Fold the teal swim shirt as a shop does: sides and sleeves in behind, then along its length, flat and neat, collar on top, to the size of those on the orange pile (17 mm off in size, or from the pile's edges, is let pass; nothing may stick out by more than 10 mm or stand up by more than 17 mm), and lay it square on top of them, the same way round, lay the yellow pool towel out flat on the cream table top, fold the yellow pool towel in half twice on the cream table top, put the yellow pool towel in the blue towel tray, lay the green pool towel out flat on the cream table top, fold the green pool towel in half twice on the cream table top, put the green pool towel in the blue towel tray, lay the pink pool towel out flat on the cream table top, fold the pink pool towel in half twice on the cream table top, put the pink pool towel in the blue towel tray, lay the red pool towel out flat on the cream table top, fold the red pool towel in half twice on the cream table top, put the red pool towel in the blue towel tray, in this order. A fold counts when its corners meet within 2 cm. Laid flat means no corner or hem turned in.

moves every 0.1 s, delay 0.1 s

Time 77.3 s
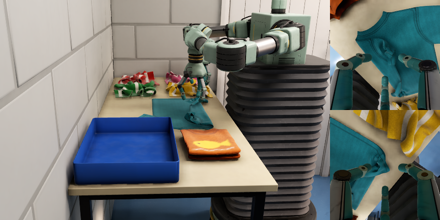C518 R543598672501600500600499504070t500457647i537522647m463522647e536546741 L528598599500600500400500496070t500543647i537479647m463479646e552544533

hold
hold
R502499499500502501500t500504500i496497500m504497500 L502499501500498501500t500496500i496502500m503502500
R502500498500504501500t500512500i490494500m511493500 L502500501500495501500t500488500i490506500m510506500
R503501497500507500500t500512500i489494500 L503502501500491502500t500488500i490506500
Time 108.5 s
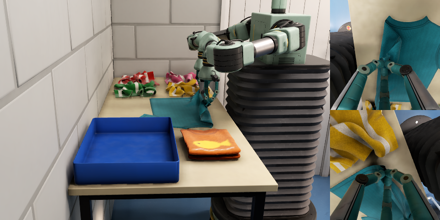C518 R546607680500600500554500416000t500492647i508503647m501507643e543558749 L544602605500600500422500437001t500507648i507495648m493494648e550545536

R500500503 L514478500500490500500
R500500503 L515479500500489500500
R500499503 L516480500500489500500
R500499503 L516482500500489500500
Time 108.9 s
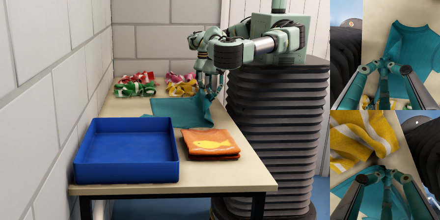C518 R546608681500600500554500416000t500492647i508503647m501507643e544558750 L548595605500600500430500429001t500507648i508495648m493494648e550542535

R500499502 L516484500500490500500
R500500502 L515485500500491500500
L514488500500492500500
R500500501 L512490500500493499500
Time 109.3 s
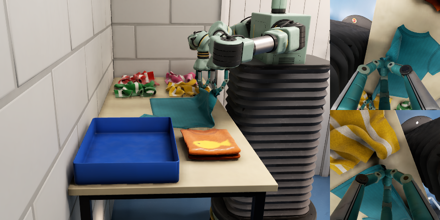C518 R545608681500600500554500416000t500492647i508503647m501507643e544558750 L553590605499600501438500421001t500507648i508495648m494494647e550541536

L508493500
Lm538525458
hold
hold
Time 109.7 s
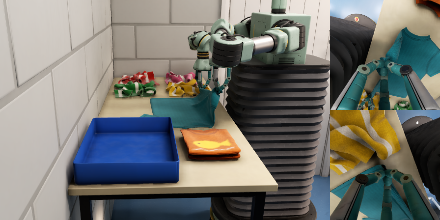C518 R545608681500600500554500416000t500492647i508503647m501507643e545558751 L555589605500600501442501418000t500507648i508495648m494494647e549540536

hold
hold
hold
hold
R500499500
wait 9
Lm537524460
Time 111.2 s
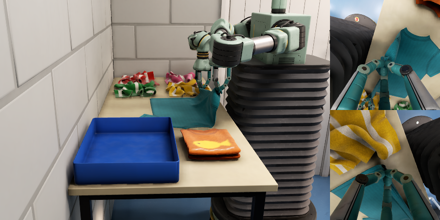C518 R545608681500600500554500416000t500492647i508503647m501507643e545558751 L555589605500600501442501418000t500507648i508496648m495494646e549540536

hold
hold
L502499500499500501500m536524460
hold
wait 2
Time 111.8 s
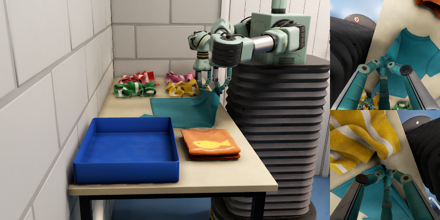C518 R545608681500600500554500416000t500492647i508503647m501507643e545558751 L555589605500600500442500418000t500507648i509496648m496494646e549540537

hold
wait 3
L499501500501499499500
R500499500500500499500 L496502500501498498500
R499500500500500498500 L494505499500497497500
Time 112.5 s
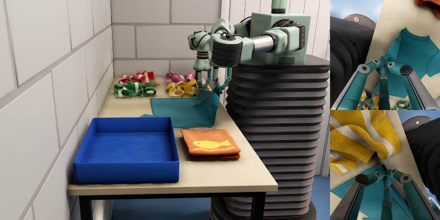C518 R545608682500600500554500416000t500492647i508503647m501507643e545558751 L555589605500600500442500418000t500507648i509496648m496494646e549540537

R498501500500500497500 L492506499500497496500
R497501500500501497500 L491508499500497495500
R497501500500501496500 L489508499500497495500
R496501500500500496500 L488509499500496494500
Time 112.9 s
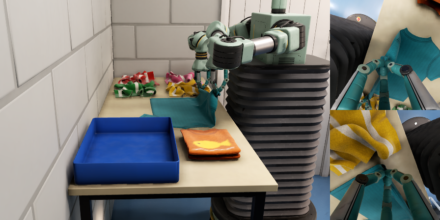C518 R544609681503600500554498416000t500492647i508503647m501507643e545558751 L552591605505600500445503416000t500507648i509496648m496494646e550542536

R496502500501500495500 L487510498500496494500
R496502500501500495500 L487511498500495494500
R495503500501500495500 L486512498500496494500
R495503500500500495500 L485513498500495494500
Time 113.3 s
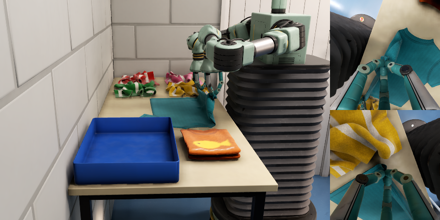C518 R543610682509600501554496416000t500492647i508503647m501507643e544558750 L548595605512599501449506414000t500507648i509496648m496494646e550544535

R495503500500500495500 L484513499500495493500
R494504500500500494500 L484514499500495493500
R494504500501500494500 L484514499500495493500
R494504500501500494500 L484514499500496494500
